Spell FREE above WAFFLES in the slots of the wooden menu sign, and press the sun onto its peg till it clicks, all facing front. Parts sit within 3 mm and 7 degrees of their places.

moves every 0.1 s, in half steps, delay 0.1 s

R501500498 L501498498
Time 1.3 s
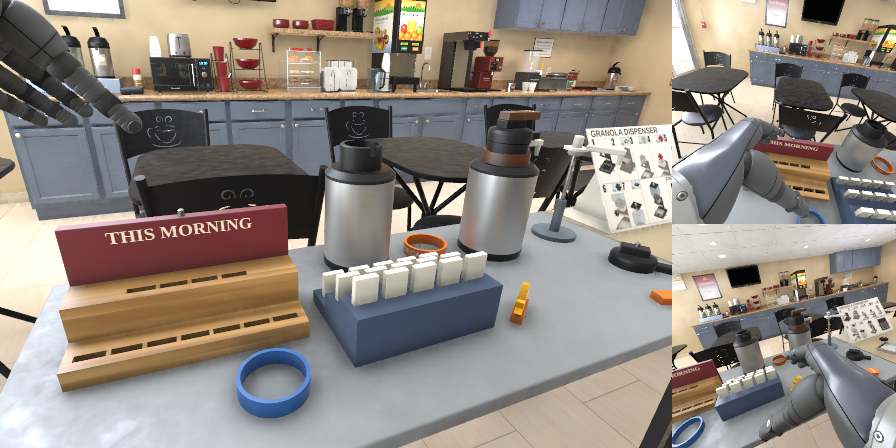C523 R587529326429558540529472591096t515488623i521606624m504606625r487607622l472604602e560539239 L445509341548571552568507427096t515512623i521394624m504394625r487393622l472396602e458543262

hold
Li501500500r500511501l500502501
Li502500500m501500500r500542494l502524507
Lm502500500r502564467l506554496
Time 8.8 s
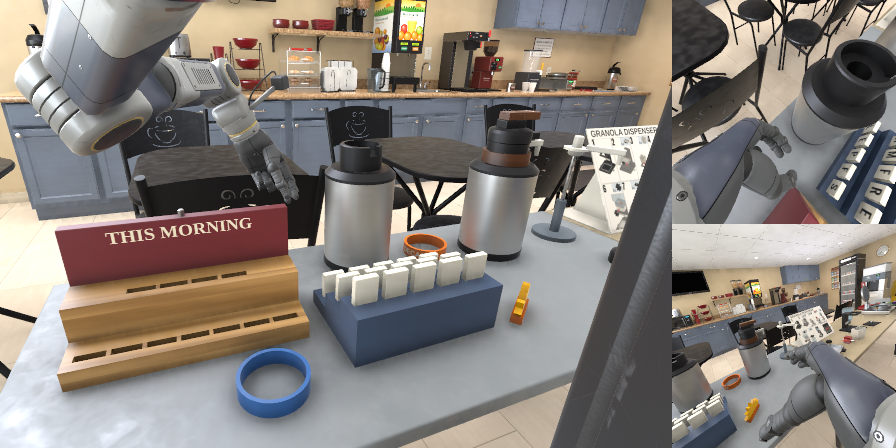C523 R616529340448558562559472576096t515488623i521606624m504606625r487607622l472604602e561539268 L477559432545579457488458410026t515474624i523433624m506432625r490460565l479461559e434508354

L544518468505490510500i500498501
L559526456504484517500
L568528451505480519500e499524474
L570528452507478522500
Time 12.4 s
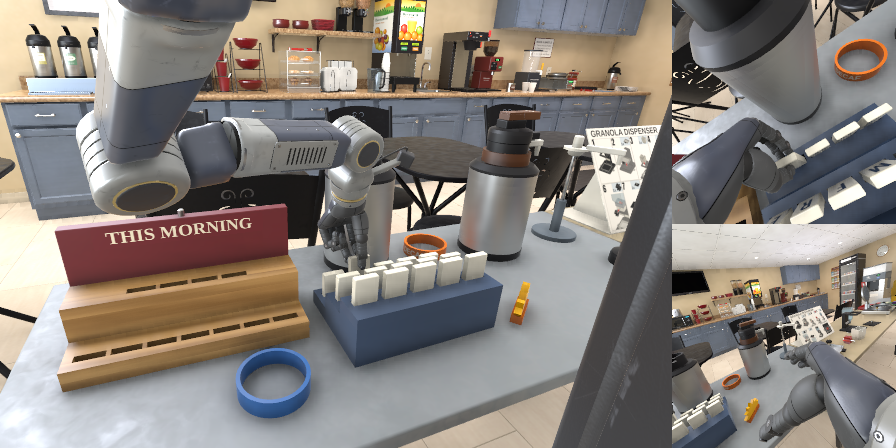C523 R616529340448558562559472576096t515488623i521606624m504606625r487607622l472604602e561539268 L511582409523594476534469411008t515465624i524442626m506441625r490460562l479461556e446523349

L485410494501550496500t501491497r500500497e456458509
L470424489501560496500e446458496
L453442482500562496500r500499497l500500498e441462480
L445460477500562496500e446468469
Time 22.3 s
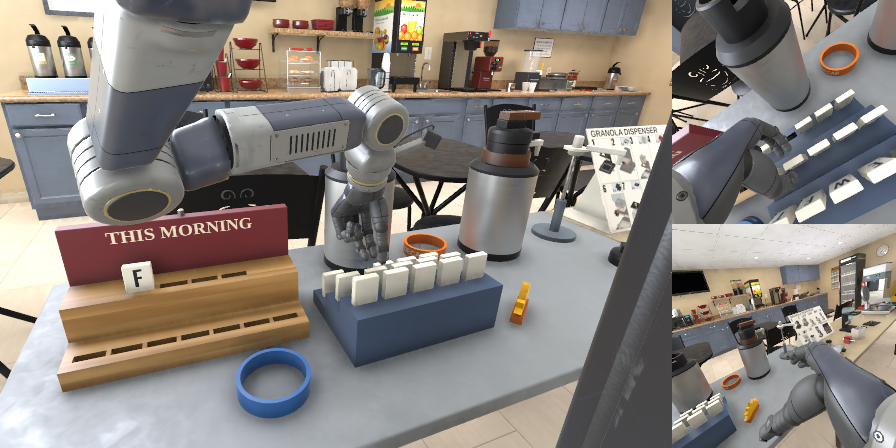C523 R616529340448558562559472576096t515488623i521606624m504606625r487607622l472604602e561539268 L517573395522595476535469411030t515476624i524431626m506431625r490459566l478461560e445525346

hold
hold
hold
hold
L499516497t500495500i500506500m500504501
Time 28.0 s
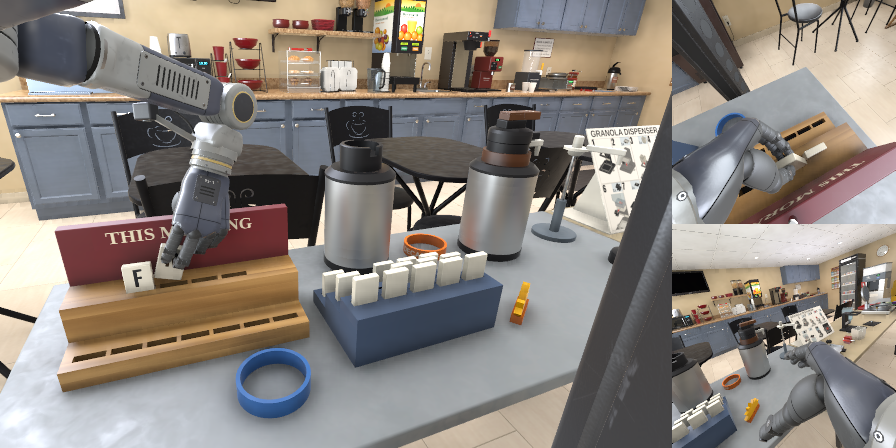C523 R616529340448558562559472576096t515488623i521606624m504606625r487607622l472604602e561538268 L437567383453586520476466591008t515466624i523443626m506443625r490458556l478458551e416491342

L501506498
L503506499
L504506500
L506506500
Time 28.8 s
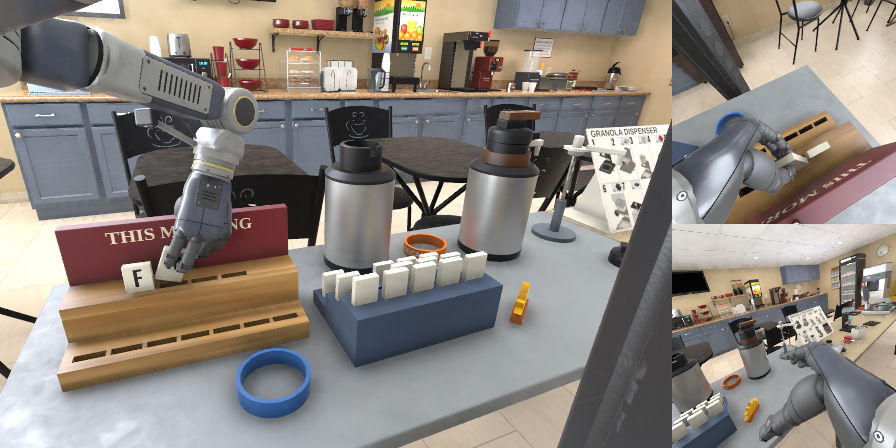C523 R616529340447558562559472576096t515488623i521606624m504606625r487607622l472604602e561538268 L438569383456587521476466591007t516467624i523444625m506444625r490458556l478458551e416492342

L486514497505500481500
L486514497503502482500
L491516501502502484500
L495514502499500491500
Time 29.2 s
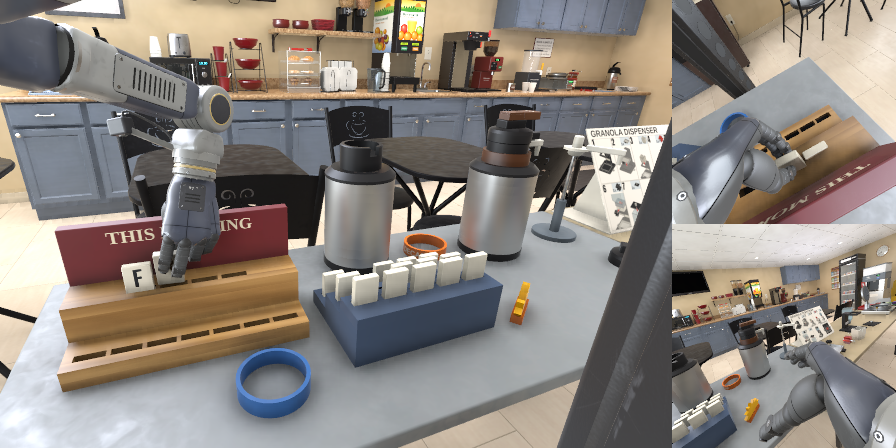C523 R616529340448558562559472576096t515488623i521606624m504606625r487607622l472604602e561539268 L436571382467591524472467590007t516467624i523445625m506444625r490458556l478458551e413492335

L499512504495500496500
hold
L500506500
Lt499489497r499499499
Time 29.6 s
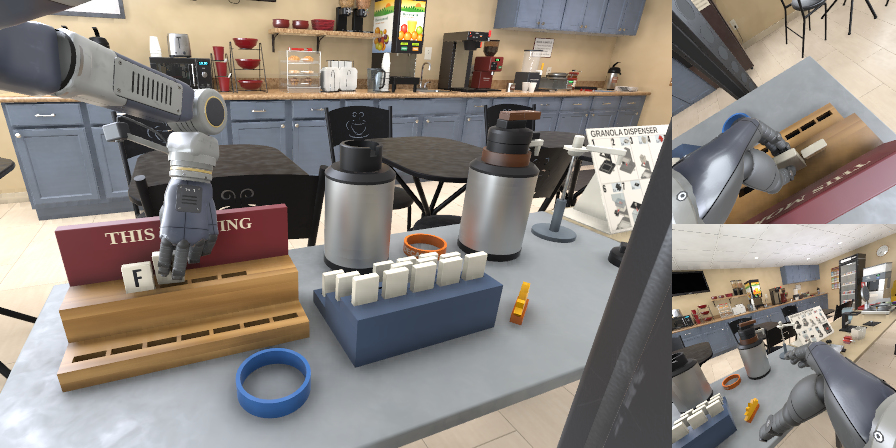C523 R616529340448558562559472576096t515488623i521606624m504606625r487607622l472604602e561539268 L436573383470593522472469591007t516467624i523445625m506444625r490458556l478458551e414493335

hold
L500504500
L500496500
L499488502
L500484500
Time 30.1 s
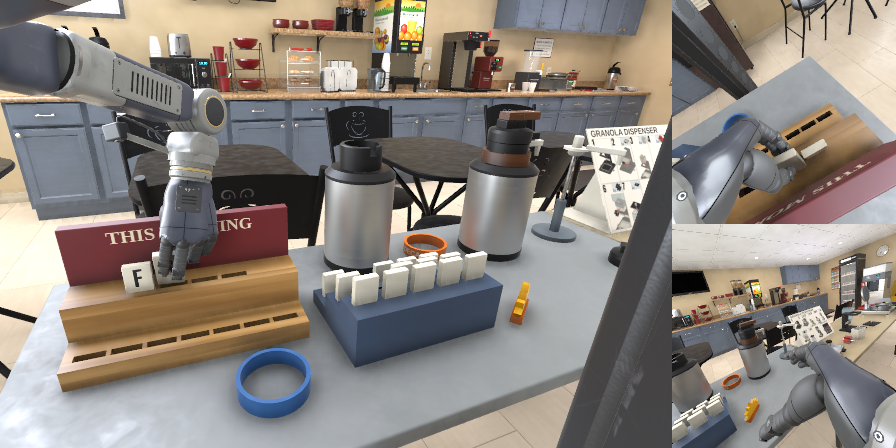C523 R616529340448558562559472576096t515488623i521606624m504606625r487607622l472604602e561539268 L436572383470593522472469591007t515467624i523445625m506444625r489457556l478458551e414493335

L501482498
hold
hold
Li500505499
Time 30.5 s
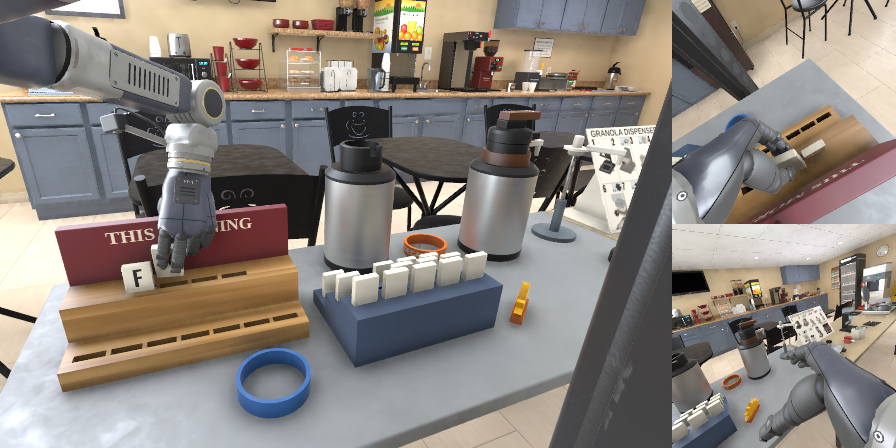C523 R616529340448558562559472576096t515488623i521606624m504606625r487607622l472604602e561539268 L435570383470593522471469591007t515467624i523445625m506444625r489457556l478458551e413492335

hold
hold
L505496498490494503500
L509496499483490506500
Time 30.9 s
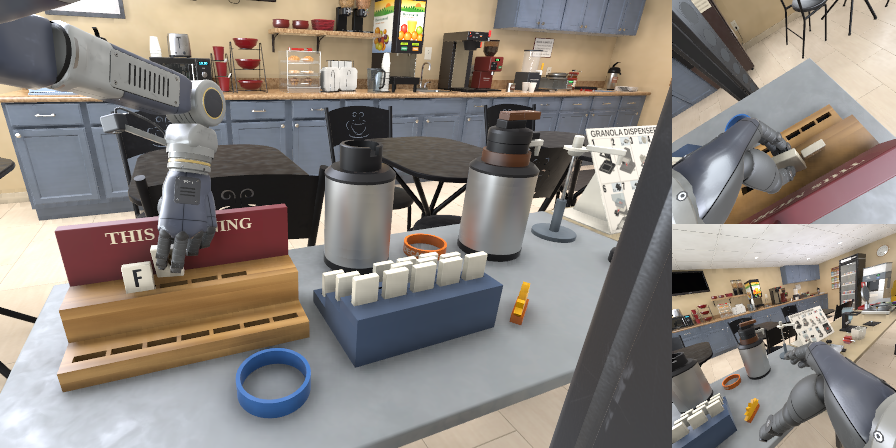C523 R616529340448558562559472576096t515488623i521606624m504606625r487607622l472604602e561539268 L435570383470593522471469591007t515467624i524445626m506443625r489457556l478458551e413492335

L510496502478488507500
L508496501476488506500
L508496501477490504500
L508498501481490505500
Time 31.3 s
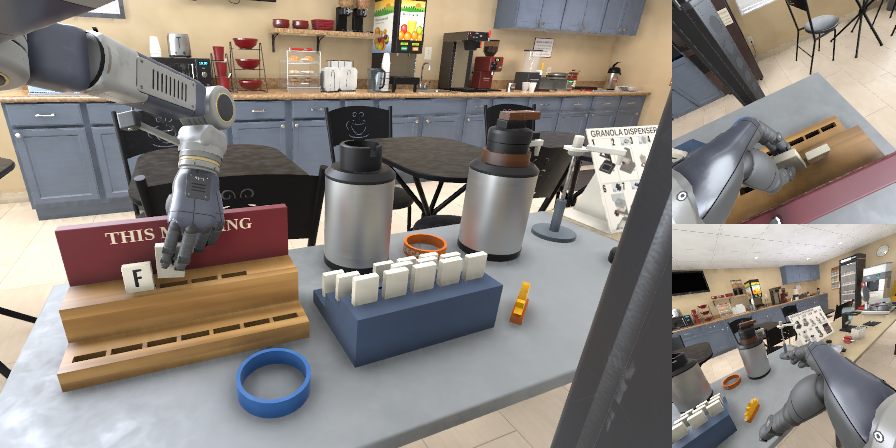C523 R616529340448558562559472576096t515488623i521606624m504606625r487607622l472604602e561539268 L437569383465594504465483592007t515467624i524445626m506443625r489457556l478458551e418493344

L506498500488494504500
hold
hold
hold
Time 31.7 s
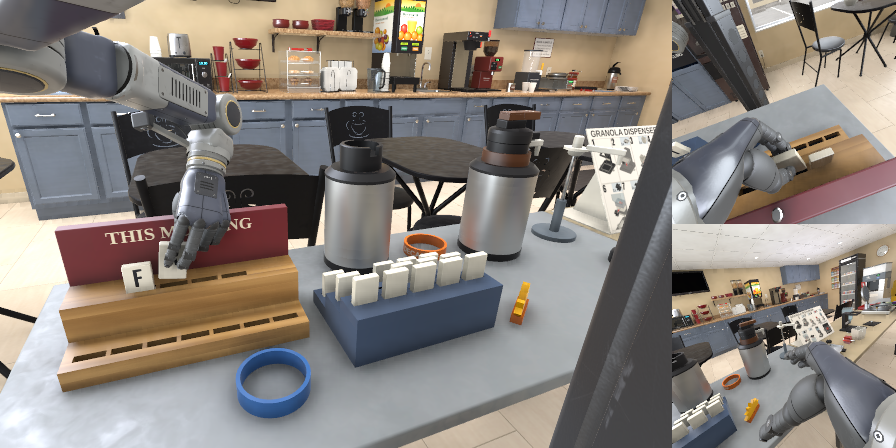C523 R616529340448558562559472576096t515488623i521606624m504606625r487607622l472604602e561539268 L438569383463593493461491592007t515467624i524445626m506443625r489457556l478458551e421494349

hold
hold
L498500499
Lt501489497i498506498
hold
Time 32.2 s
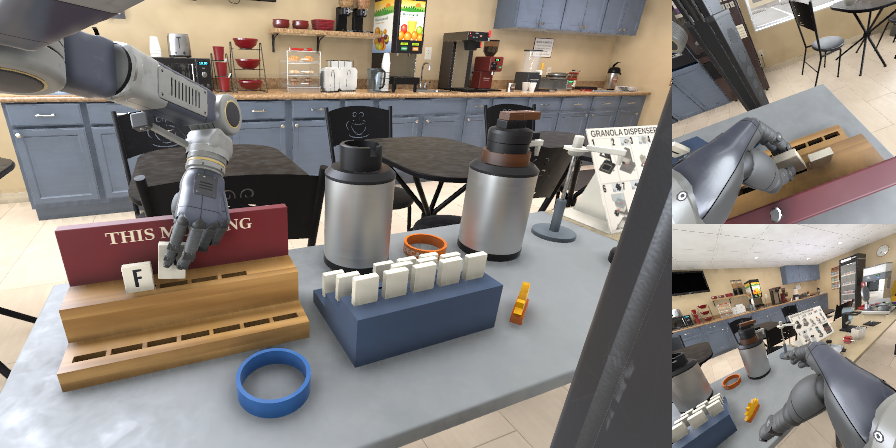C523 R616529340448558562559472576096t515488623i521606624m504606625r487607622l472604602e561539268 L438569383463593493461491592007t515467624i524445626m506443625r489457556l478458551e421494349

hold
L503506497497494501500
L505512498494490504500
L504512500
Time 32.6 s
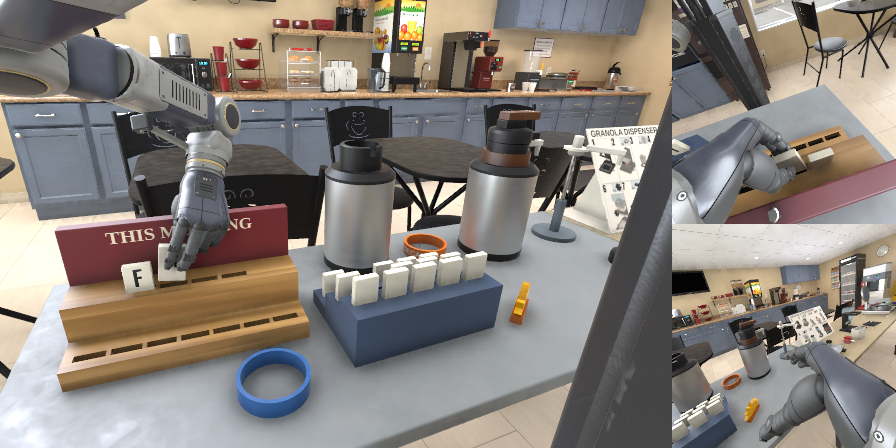C523 R616529340448558562559472576096t515488623i521606624m504606625r487607622l472604602e561539268 L438570383463592491458492591007t515467624i523445626m506443625r489457556l478458551e422495349

L502508501
L501504498500500500500
L503502497
L504502500
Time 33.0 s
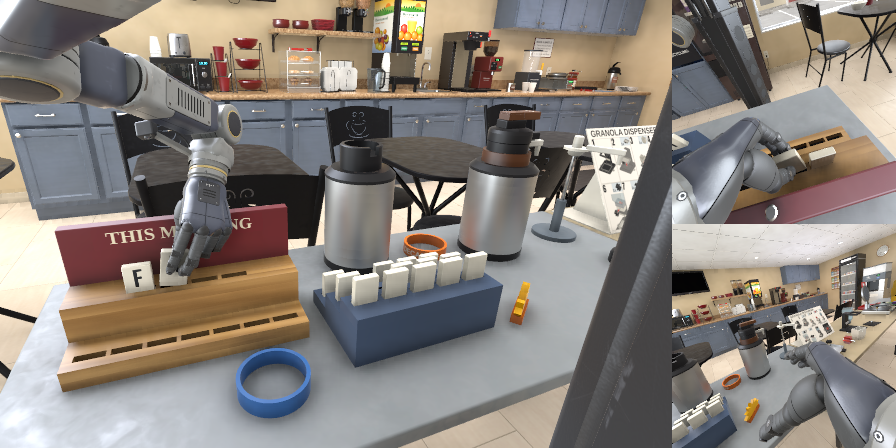C523 R616529340448558562559472576096t515488623i521606624m504606625r487607622l472604602e561539268 L438572383462592489457493590007t515467624i523445626m506443625r489457556l478458551e423496350

L504502500501500498500e503496508
L503504499502500494500
L499504497504500491500
L493506495506502485500
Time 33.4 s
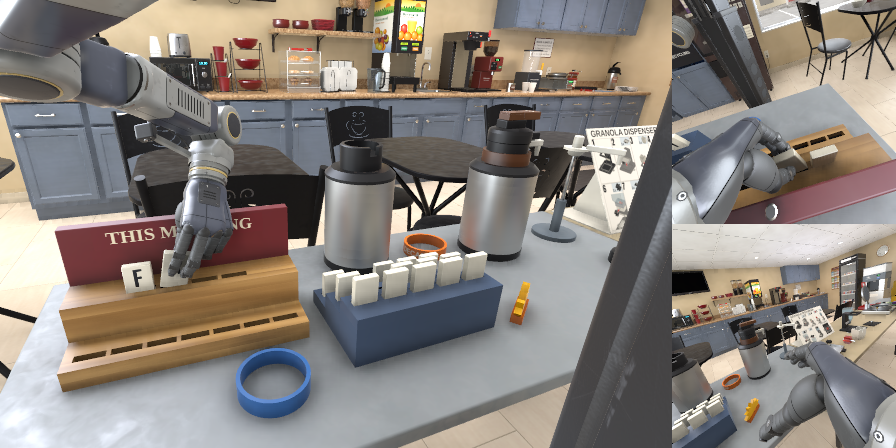C523 R616529340448558562559472576096t515488623i521606624m504606625r487607622l472604602e561539268 L438573383464593490457493590007t515467624i523445626m506443625r489457556l478458551e424496351

L491506495505502481500
L495502496503500486500
hold
hold
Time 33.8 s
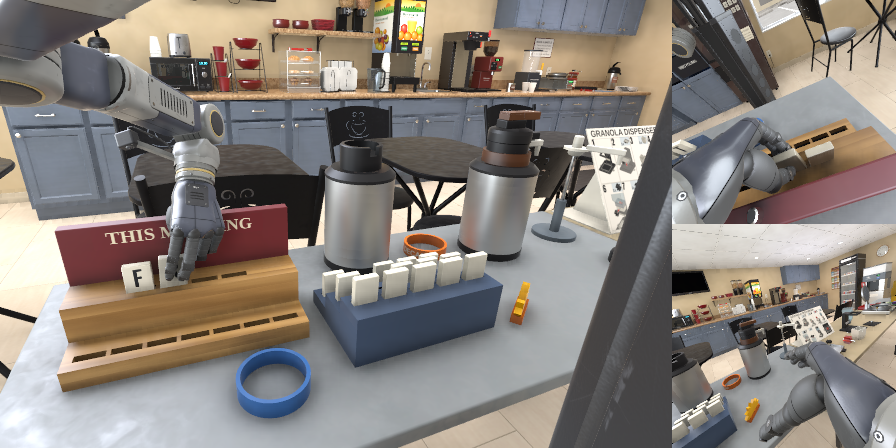C523 R616529340448558562559472576096t515488623i521606624m504606625r487607622l472604602e561539268 L437574383474596493457495590007t515467624i523445626m506443625r489457556l478458551e421497347

hold
hold
L503498497
hold
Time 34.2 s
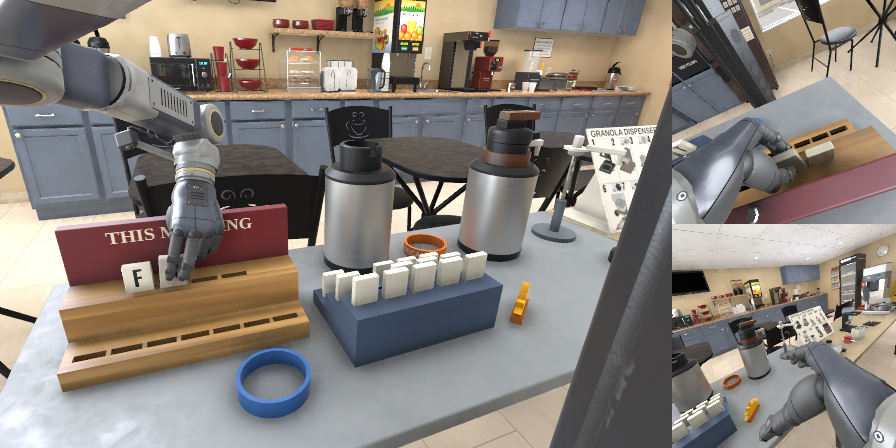C523 R616529340448558562559472576096t515488623i521606624m504606625r487607622l472604602e561539268 L437574383474596493457495590007t515467624i523445626m506443625r489457556l478458551e421497347

hold
L503506497
L503512497
hold
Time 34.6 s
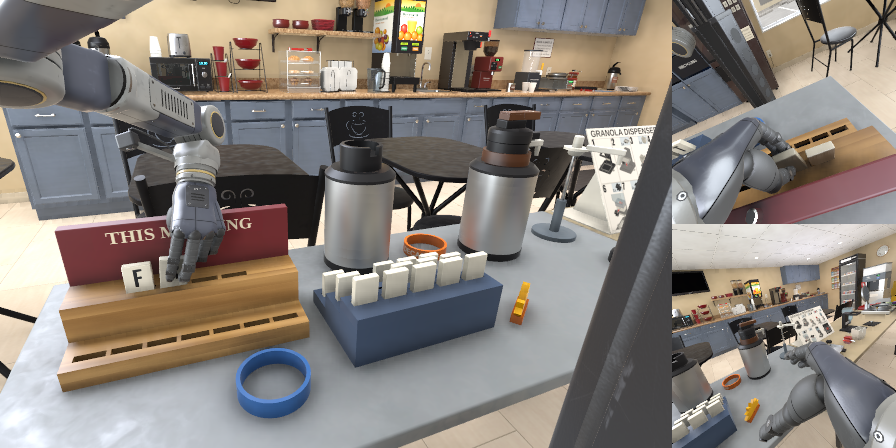C523 R616529340448558562559472576096t515488623i521606624m504606625r487607622l472604602e561539268 L437575383474596493457495590007t515467624i523445626m506444625r489457556l478458551e421497347

L503504497
hold
hold
L501502498503500497500
L500502500509500493500
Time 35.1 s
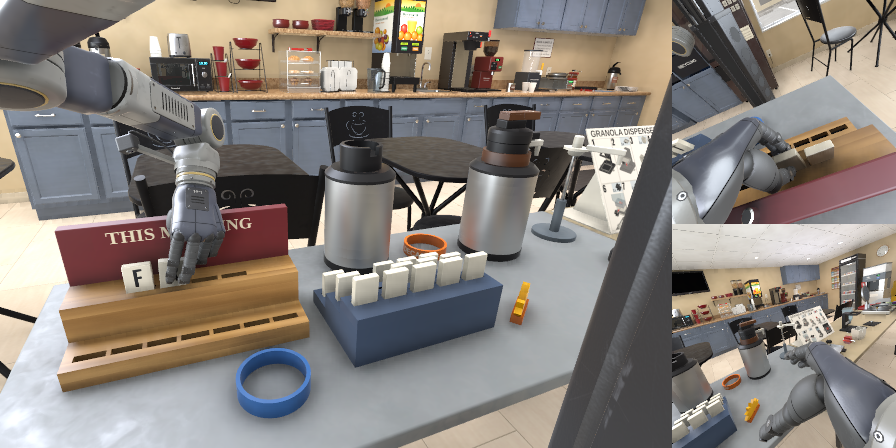C523 R616529340448558562559472576096t515488623i521606624m504606625r487607622l472604602e561539268 L437576383474596493457495590007t515467624i523445626m506444625r489457556l478458551e422497347

hold
hold
hold
L503500499
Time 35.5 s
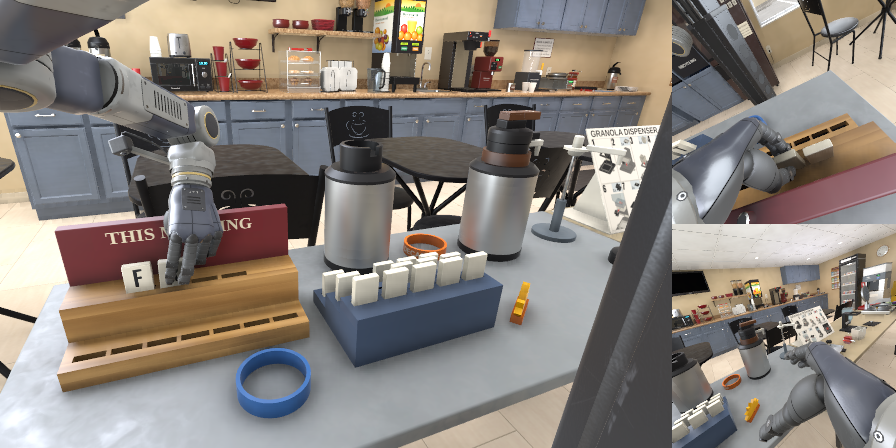C523 R616529340448558562559472576096t515488623i521606624m504606625r487607622l472604602e561539268 L437576383477597496457493590007t515467624i523445626m506444625r489457556l478458551e420498345

Lt500491497i499504498m500503498
Lt500497499i500501499m500501499
Lt500501500i500499500m500499500
Lt500502500i500498500m500498500
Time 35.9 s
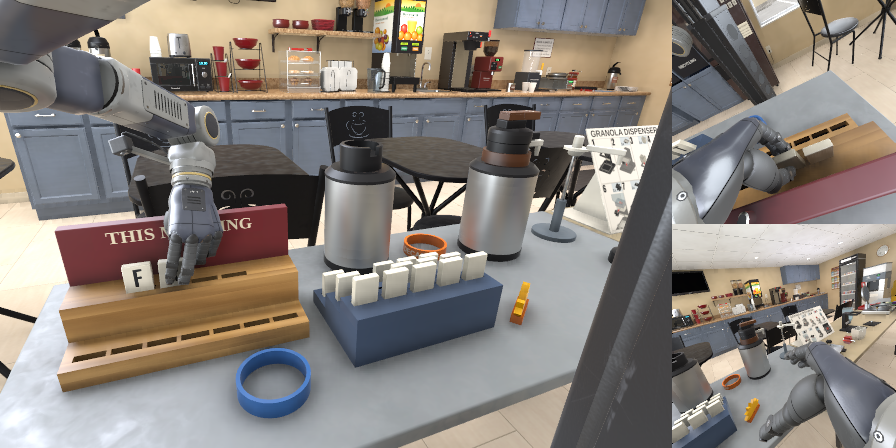C523 R616529340448558562559472576096t515488623i521606624m504606625r487607622l472604602e561539268 L437576383477597496457493590008t515468624i524445625m506443625r489457556l478458551e420498345

Lt500503500i500497500m500497500
Lt500504500i500496500m500496500
Lt500509500i500487500m500490500r500502504l501502503
Lt500505500m500491500r500501504l500501503
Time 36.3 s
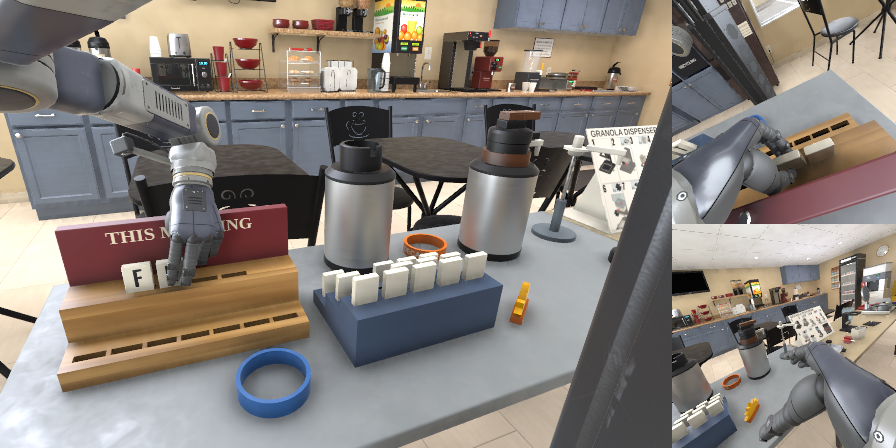C523 R616529340448558562559472576096t515488623i521606624m504606625r487607622l472604602e561539268 L437577383477597496457493590016t515471624i524441626m506439625r489457556l478458551e420498345

Lr501502507l501502505
Li500497500l500501503
Lr500500504l500500502
L500496500507500503500r500500502l500500502
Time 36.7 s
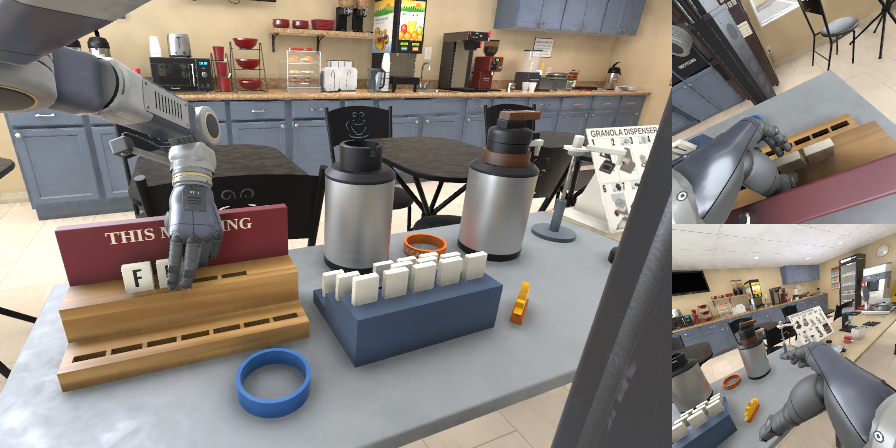C523 R616529340448558562559472576096t515488623i521606624m504606625r487607622l472604602e561539268 L437577383477597496457493590029t515475624i524430625m506431625r490460563l478460556e420498345

L501494498515500506500r500500502
L501490498521500508500r500500502
L501486498524500509500r500500502l501500502
L501476498515500506500
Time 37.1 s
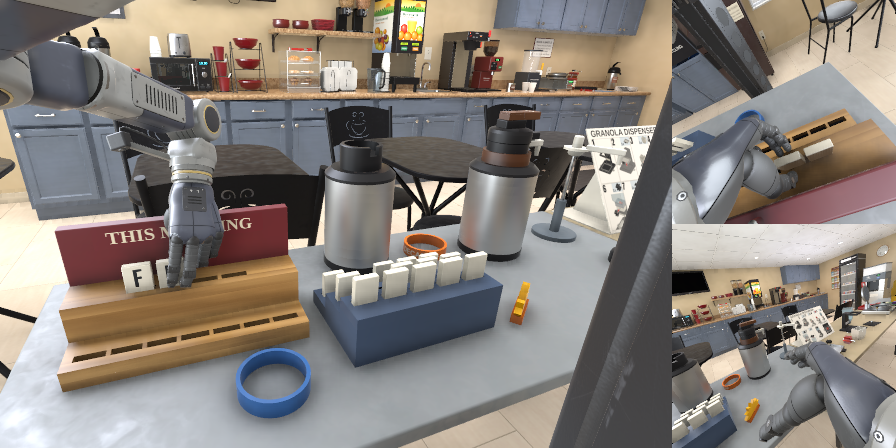C523 R616529340448558562559472576096t515488623i521606624m504606625r487607622l472604602e561539268 L437575384472596508457480588029t515475624i524430625m506431625r490459565l478460558e418497341

L501462498e488476493
L503438499501494498500l500501501e487470495
L507422498501482498500e485466490
L522424500502464501500
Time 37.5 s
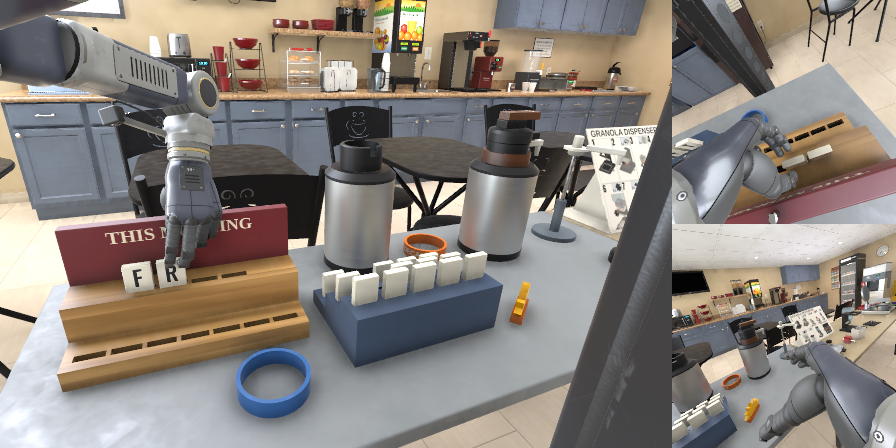C523 R616529340448558562559472576096t515488623i521606624m504606625r487607622l472604602e561539268 L437564384471595512454475585029t515475624i524430625m506431625r490459566l479461560e414492337

L538438502502448501500
L550462504503438499500
L557482507503438499500
L557496507503438499500e504518495
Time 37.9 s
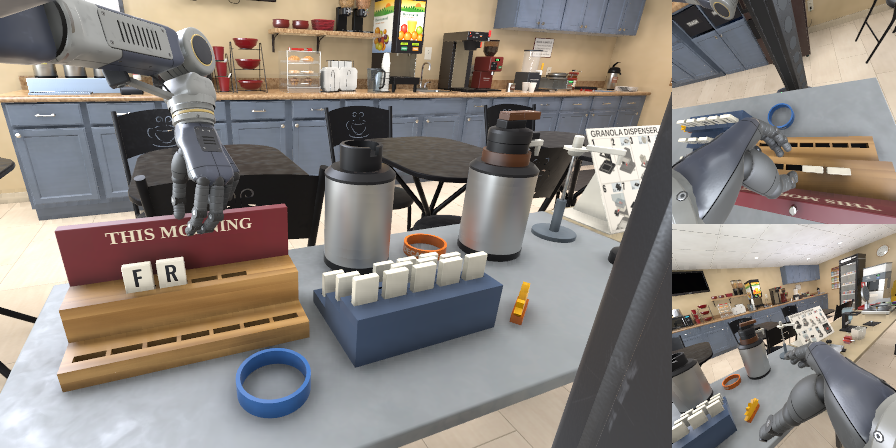C523 R616529340448558562559472576096t515488623i521606624m504606625r487607622l472604602e561539268 L446553385469595501425474560029t515475624i524430625m506431625r490459566l478461560e413490336

L554504505504438501500e502518490
L549508501504438501500e502524484
L547510501502438501500e502526479
L545510504502438501500e502524479
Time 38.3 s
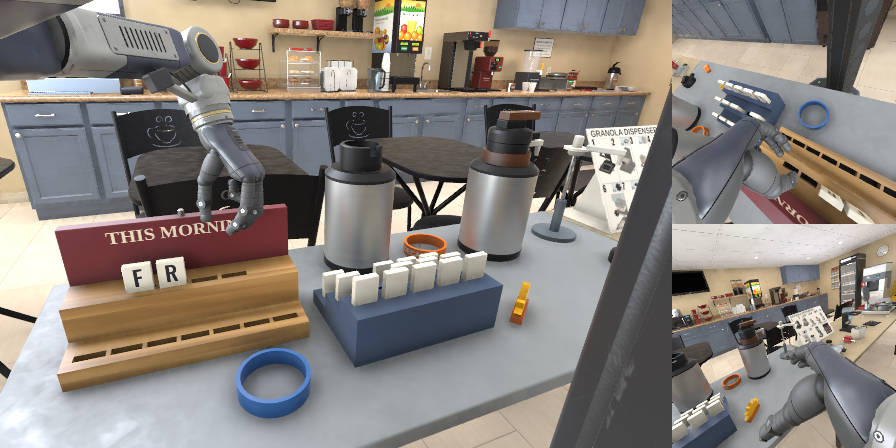C523 R616529340448558562559472576096t515488623i521606624m504606625r487607622l472604602e561539268 L457554386471595488406473519029t515475624i524430625m506431625r490459566l478461560e414495333

L545510504504438501500e502524477
L544510504504438501500e503524475
L542512503504436501500e502522477
L542512501502436501500
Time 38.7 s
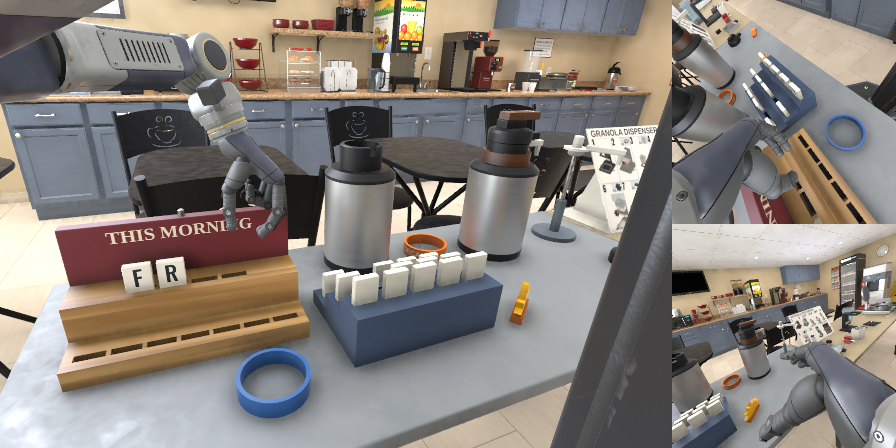C523 R616529340448558562559472576096t515488623i521606624m504606625r487607622l472604602e561538268 L467557387478595477408472473029t515475624i524430625m506431625r490459566l478461560e414500329

L542510501501438503500
L542510503501438503500
L542510503501438503500
L542512501501438503500
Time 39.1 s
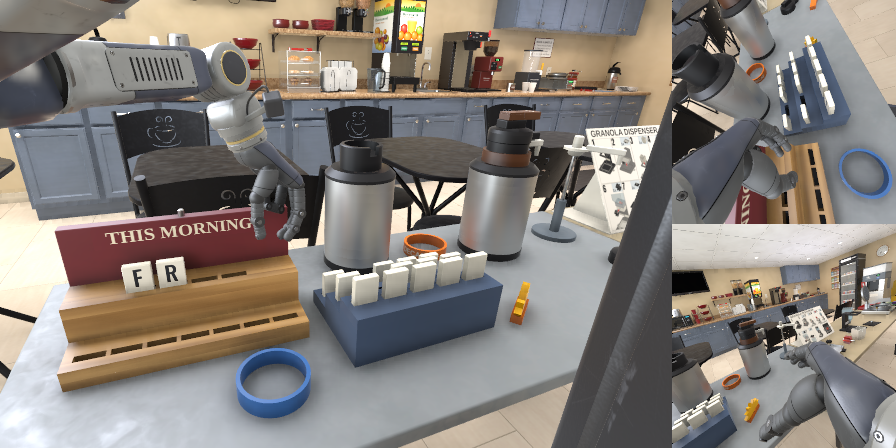C523 R616529340448558562559472576096t515488623i521606624m504606625r487607622l472604602e561539268 L476560388489595470431471434029t515475624i524430625m506431625r490459566l478461560e416505326

L544512502501438503500
L546512503501438503500
L549512501500436504500e530534518
L549512501499436504500
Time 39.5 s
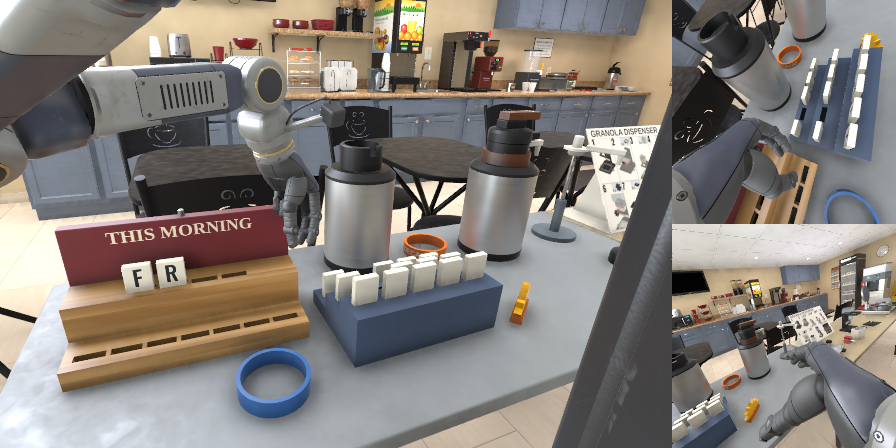C523 R616529340448558562559472576096t515488623i521606624m504606625r487607622l472604602e561539268 L487563389502595468469471410029t515475624i524430625m506431625r490459566l478461560e420512326

L551514502499438502500
L555520502501438503500
L557526502499438502500
L547534501499448502500
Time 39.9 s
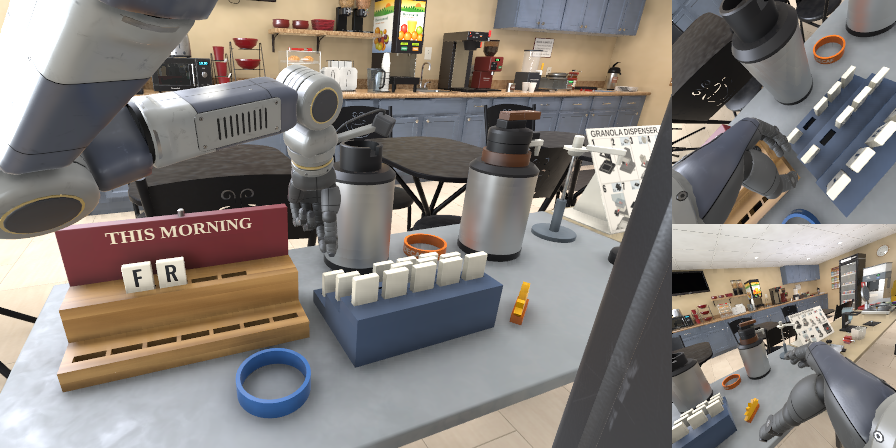C523 R616529340448558562559472576096t515488623i521606624m504606625r487607622l472604602e561539268 L499567389515595472514470406029t515475624i524430625m506431625r490459566l478461560e431522331

L532536500499464502500e541526511
L515522499499480502500
hold
L499498497
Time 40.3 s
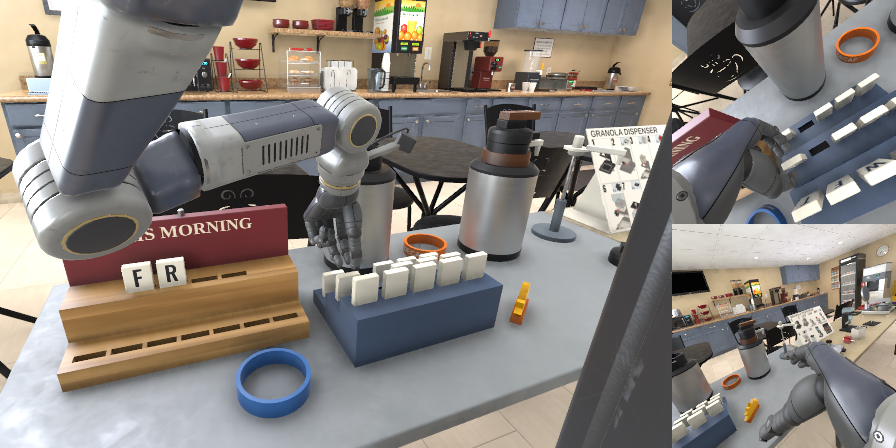C523 R616529340448558562559472576096t515488623i521606624m504606625r487607622l472604602e561539268 L505573390520595475536469412029t515475624i524430625m506431625r490459566l478461560e440528334

hold
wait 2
L500498500
L499498502
hold
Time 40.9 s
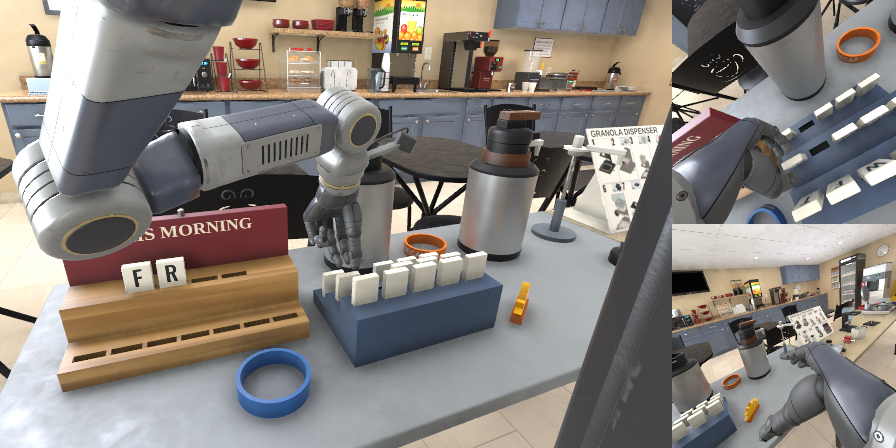C523 R616529340448558562559472576096t515488623i521606624m504606625r487607622l472604602e561539268 L505573390520595475536469412029t515475624i524430625m506431625r490459566l478461560e440528335

hold
L499500497
hold
L499510497t500495500i500505500m500505500
L499526497501500498500
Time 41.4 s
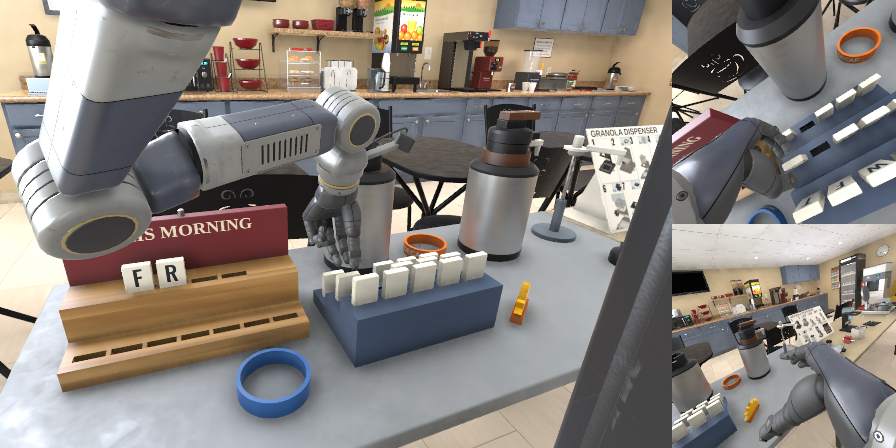C523 R616529340448558562559472576096t515488623i521606624m504606625r487607622l472604602e561539268 L505573390520595475536469412029t515475624i524431625m506431625r490459566l478461560e440528335

L499534497t500495500i500506500
L501532498t500496500i500506500m500505500
L501526498t500496500i500506500m500505500
L499516497t500496500i500506500m500505500
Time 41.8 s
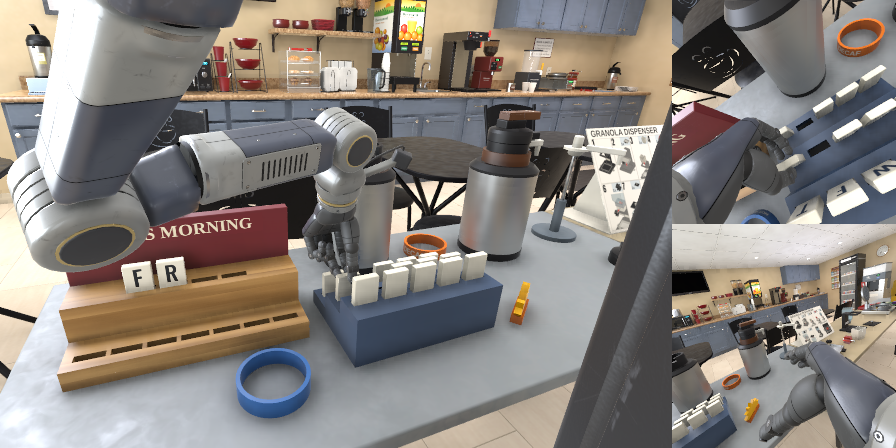C523 R616529340448558562559472576096t515488623i521606624m504606625r487607622l472604602e561539268 L505580390521595475536469412016t515469624i524438626m506437625r490459566l478461560e441530332

L499508497t500496500i500506500m500505500
L501502498t500498500i500506500m500505500
Lt500498499i500502499m500500499
Lt500492498i499502499m500501499r500500499l500500499
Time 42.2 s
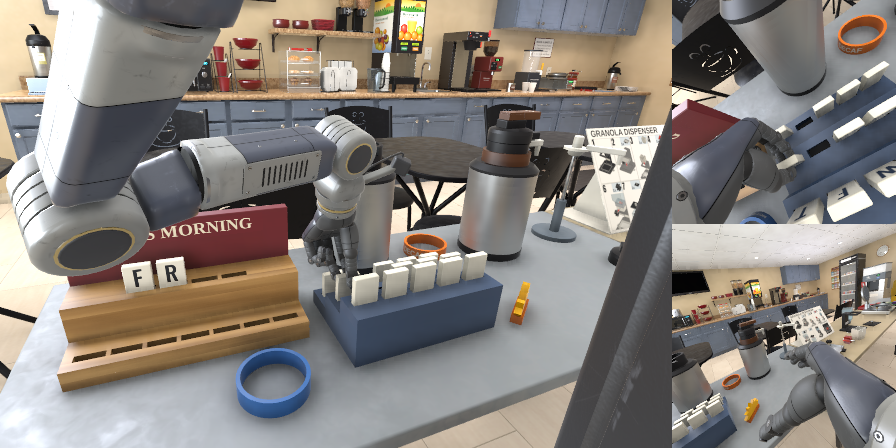C523 R616529340448558562559472576096t515488623i521606624m504606625r487607622l472604602e561539268 L504582390521595475536469412010t515469625i524443626m506442626r490459566l478461560e441530331

L501494496t501487496i499503498m500502498r500500497l501500497
L501482496t501487496i499505498m500504498e495494509
L499466497502502501500i499507498m500506498r500500497l501499497
L496448499502506501500i499508497r500500497l501499497
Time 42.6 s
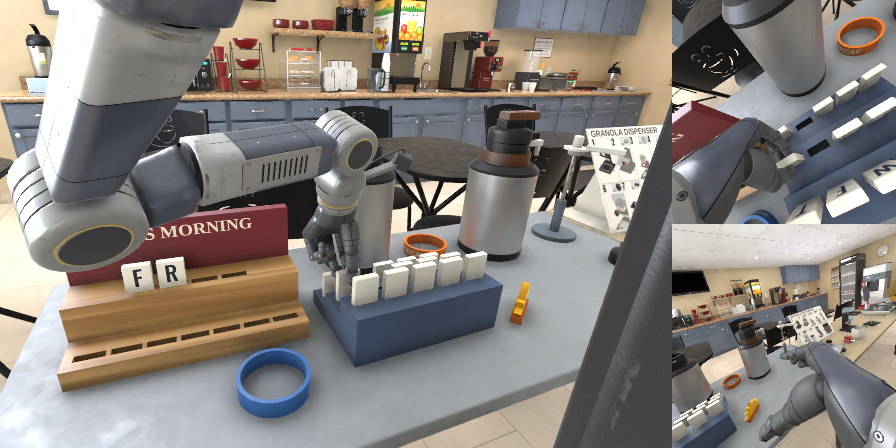C523 R616529340448558562559472576096t515488623i521606624m504606625r487607622l472604602e561539268 L505579390520595475536469412009t515466624i524442626m506441625r490459564l479461557e441530332

L490440498500520500500r500500497
L477446498501540498500t501490497r500500497l500500498
L467456498501554496500r500500497l500500498e445456494
L463468496501560496500e443452491
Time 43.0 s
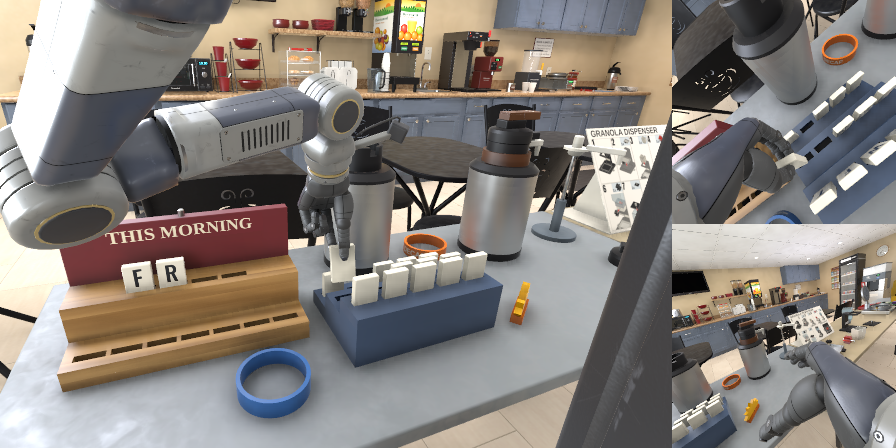C523 R616529340448558562559472576096t515488623i521606624m504606625r487607622l472604602e561539268 L501567390515595472516470406008t515466624i524443625m506442625r490460560l479460554e436525333

L463478496501562496500r500499497l500499498e449454487
L465484495500560496500e458458486
L467488496500560496500e466460489
L467492496500560496500e471462493
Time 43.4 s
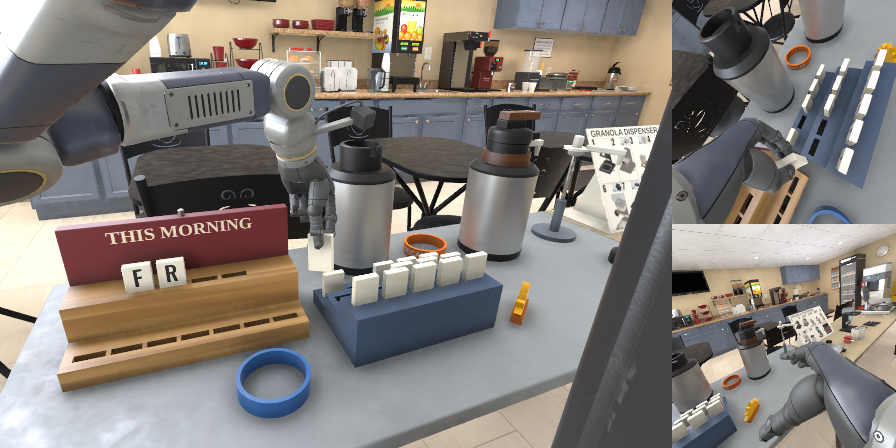C523 R616529340448558562559472576096t515488623i521606624m504606625r487607622l472604602e561539268 L493563389504595468471471409008t515466624i524443625m506442625r490459557l479459552e424515331

L467494496499560497500r499499499l500499499
L467494496499560497500
L469494497500562496500
L470496495500562496500
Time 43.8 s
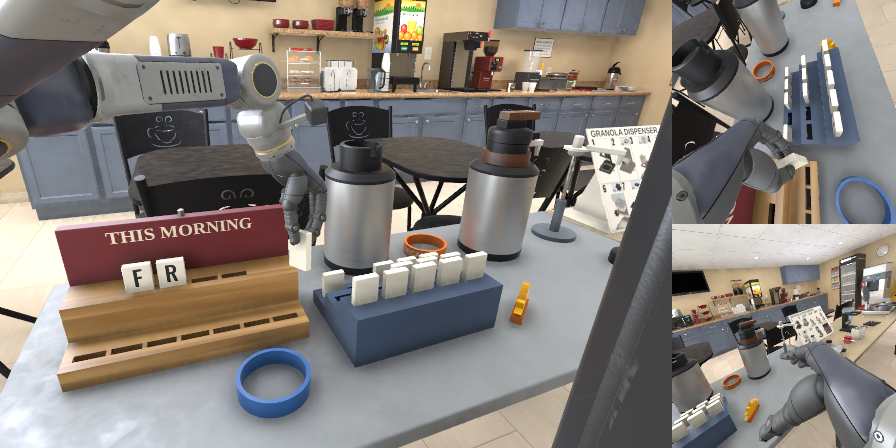C523 R616529340448558562559472576096t515488623i521606624m504606625r487607622l472604602e561538268 L485562389492595469433471431008t515466624i524443625m506442625r490458556l478458551e419508331

L471498493499560497500
L471498493499560497500
L470498495496562499500
L470498495496562499500t502490497m499506497r500499499e501478530
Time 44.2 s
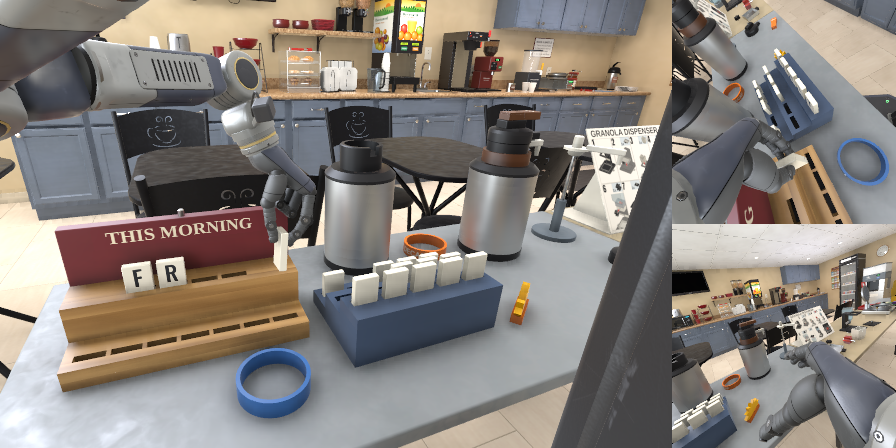C523 R616529340448558562559472576096t515488623i521606624m504606625r487607622l472604602e561538268 L478562388481595474409473469008t515466624i524443625m506442625r490458556l478458551e418504333

L470496495498560499500e500476528
L468496494498560499500e503480527
L469498492496560499500e506482528
L469498492496560499500e507482526
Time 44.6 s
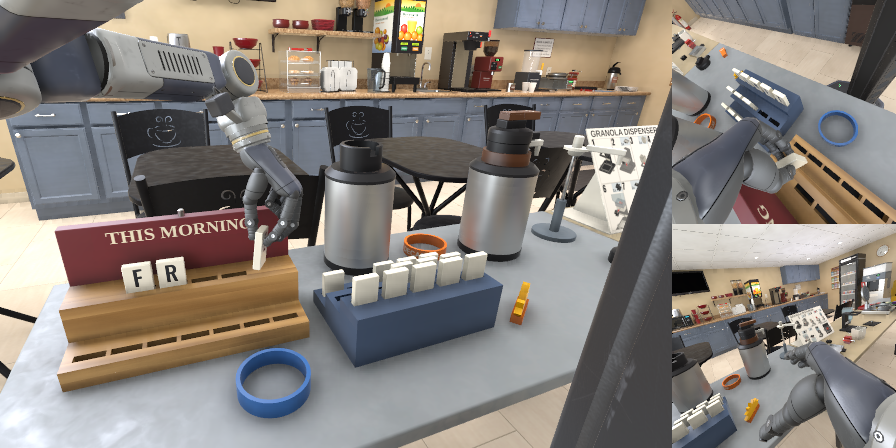C523 R616529340448558562559472576096t515488623i521606624m504606625r487607622l472604602e561539268 L470561388472594483404473513008t516466624i524443625m506442625r490457556l478458551e418499339

L466496493496560500500e505480526
L464498493497560501500e504480523
L462498494497560501500e504482519
L462498494497560501500e504480519
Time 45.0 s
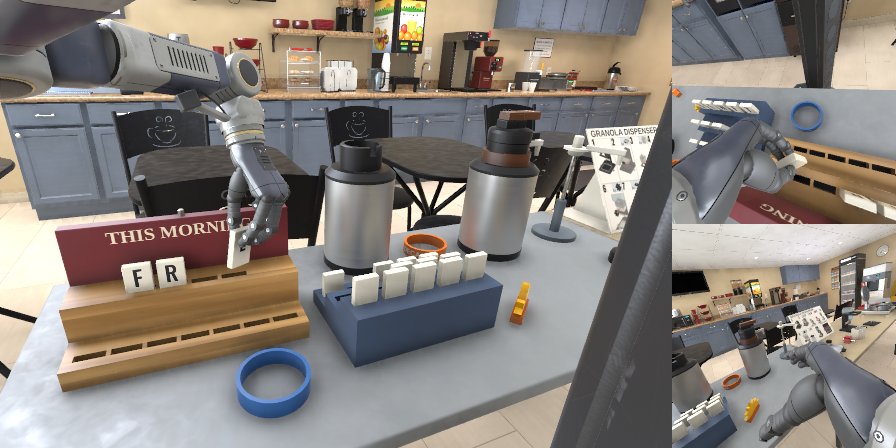C523 R616529340448558562559472576096t515488623i521606624m504606625r487607622l472604602e561539268 L462561387467594495420474555008t516466624i524443625m506442625r490457556l478458551e419495344

L457502494497560503500e502480516
L453506495497560503500e500480511
L458514497497554501500e501486509
L468520500497544501500
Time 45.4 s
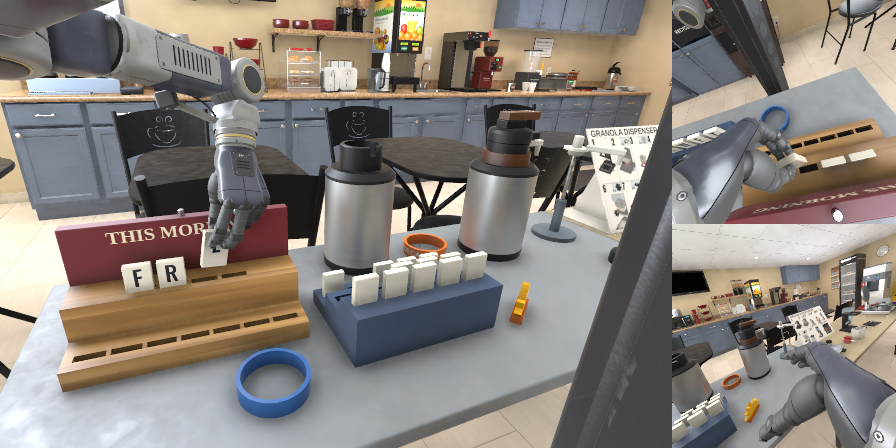C523 R616529340448558562559472576096t515488623i521606624m504606625r487607622l472604602e561538268 L452562387466594509453475585008t516466624i524443625m506442625r490457556l478458551e419491347

L480518501497530501500
L494508500
hold
hold
